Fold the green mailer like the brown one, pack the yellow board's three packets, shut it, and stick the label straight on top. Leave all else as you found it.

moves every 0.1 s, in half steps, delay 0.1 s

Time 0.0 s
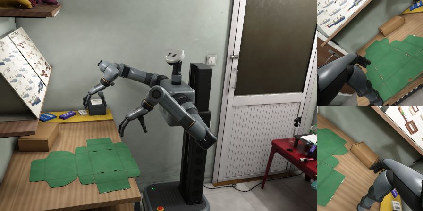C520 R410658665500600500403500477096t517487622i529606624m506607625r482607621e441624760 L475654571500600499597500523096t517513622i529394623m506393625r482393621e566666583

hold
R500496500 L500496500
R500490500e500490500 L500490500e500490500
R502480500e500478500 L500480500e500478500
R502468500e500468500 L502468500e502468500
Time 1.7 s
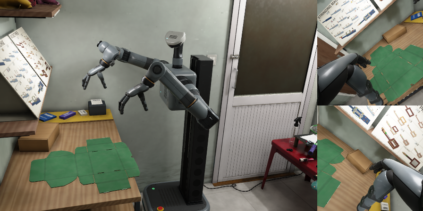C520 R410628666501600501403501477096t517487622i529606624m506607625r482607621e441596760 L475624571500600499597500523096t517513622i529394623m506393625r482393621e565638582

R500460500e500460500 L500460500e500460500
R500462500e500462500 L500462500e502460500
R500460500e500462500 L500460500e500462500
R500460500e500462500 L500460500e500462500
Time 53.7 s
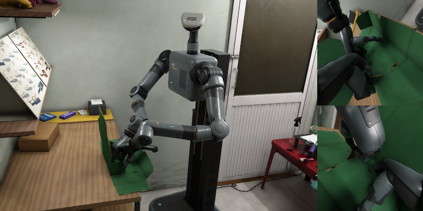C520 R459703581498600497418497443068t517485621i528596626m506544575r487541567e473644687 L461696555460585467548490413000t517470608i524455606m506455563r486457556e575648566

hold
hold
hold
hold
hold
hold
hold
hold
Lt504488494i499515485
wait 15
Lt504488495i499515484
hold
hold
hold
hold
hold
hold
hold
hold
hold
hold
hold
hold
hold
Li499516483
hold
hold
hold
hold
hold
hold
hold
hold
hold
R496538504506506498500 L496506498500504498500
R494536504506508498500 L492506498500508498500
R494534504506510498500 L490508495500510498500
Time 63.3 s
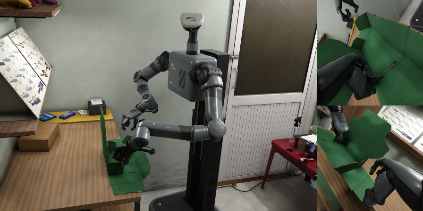C520 R461688642476595481426469440027t517516608i527577609m506544575r487540567e474634754 L459696555457586472539489409000t518471608i524456605m506455563r486457556e572646564

R499566524
R500528508
hold
R498500500500500500500
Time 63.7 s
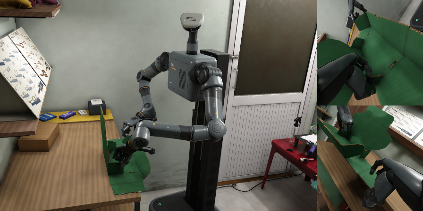C520 R461701648473593477429464439028t517516608i527577609m506544575r487540567e478634758 L459696555457586472539489409000t518471608i524456605m506455563r486457556e572646564

hold
R498502500
R490522497500498500500
R476544497
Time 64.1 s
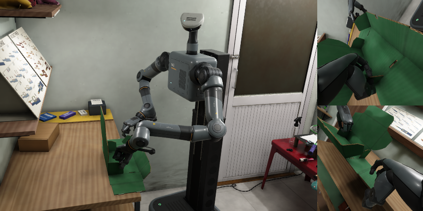C520 R461701648473593477429464439028t517516608i527577609m506544575r487540567e478634758 L459696555457586472539489409000t518471608i524456605m506455563r486457556e572646564

R462540492498498500500
R455520489
R457496487
R463480488498500504500i500500501e482488493
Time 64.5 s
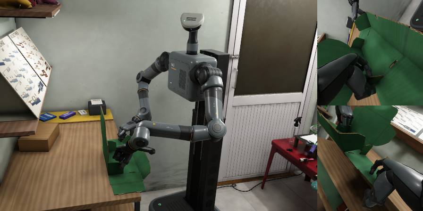C520 R454708647473593476430464439028t517516608i527577608m506544575r487540567e478636755 L459696555457586472539489409000t518471608i524456605m506455563r486457556e572646564

R477460489496500508500e486484501
R490440491491500510500e493482510
R501432488489500511500e497486510
R505432480489500511500e498492504
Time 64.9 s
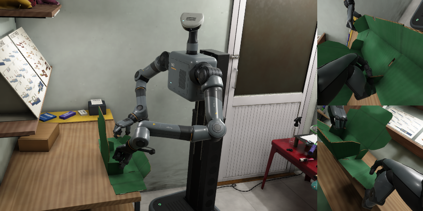C520 R449700644469591473432459440028t517516608i527577609m506544575r487540567e475633755 L459696555457586472539489409000t518471608i524456605m506455563r486457556e572646564

R510434473489500511500e496500496
R512438467491500512500
R514444461491500512500
R515448455493500510500
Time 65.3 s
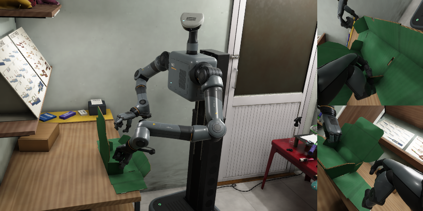C520 R450686639461586466435449444028t517516608i527577609m506544575r487540567e474632755 L459696555457586472539489409000t518471609i524456605m506455563r486457556e572646564

R515454449496500506500
R515458443496500504500e487526453
R518466439e485528445
R520472435e488530437
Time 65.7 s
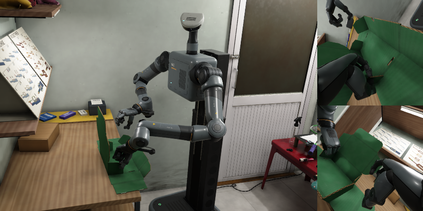C520 R453675628457582462438443446028t517516608i527577609m506544575r487540567e473637747 L459696555457586472539489409000t518471609i524456605m506455563r486457556e572646564

R520480435e492532433
R518486435e496530434
R510492461
R500494498502500498500
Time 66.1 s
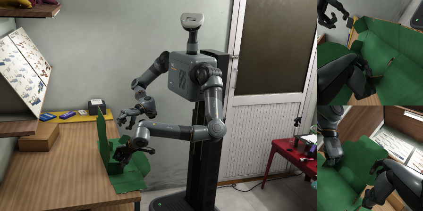C520 R457671614457582462438443446028t517516608i527577609m506544575r487540567e471644733 L459696555457586472539489409000t518471609i524456605m506455563r486457556e572647564

R490494541504500494500
R482492575506502492500e498464570
R481490579509508490500e500462568
R488488569509512486500e503468550
